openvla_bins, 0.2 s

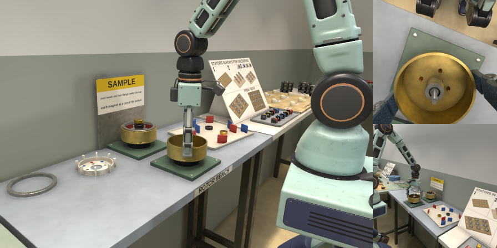R 2 59 814, -4 95 29, 0 29 -96, 115. Base. Camera 358, 4 -96 -29

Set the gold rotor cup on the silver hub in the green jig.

128 129 128 128 128 128 236 128 128 128
